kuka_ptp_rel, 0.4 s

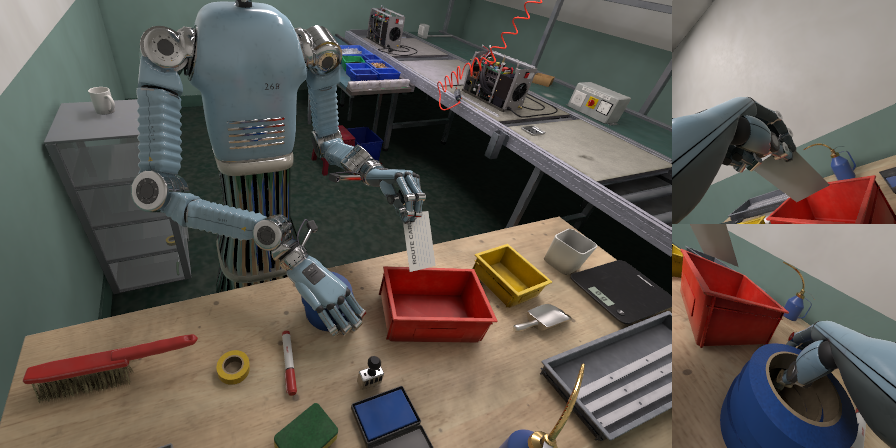R joints 33 18 -47 85 10 -40 45, 560 82 927, 4 24 -97, 92 38 13, 12, tips 16 76 127, 25 105 127, 6 104 127, -11 98 122, -27 102 106. L joints -16 12 -2 129 -29 -21 50, 479 247 1114, 75 -4 -66, -65 -22 -73, 0, tips 16 -84 125, 25 -94 127, 8 -95 127, -9 -65 58, -22 -63 51. Torso joints 535. Camera 1003 -168 1596, -70 33 -63, 36 93 8

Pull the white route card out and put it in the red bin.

R: PTP_REL {A1 -0.04, A2 -0.01, A3 -0.01, A4 -0.07, A5 -0.02, A6 0.10, A7 0.00}
R: GRIP(0.0)
L: PTP_REL {A1 15.71, A2 0.47, A3 -5.08, A4 -3.84, A5 -9.39, A6 -27.70, A7 2.39}
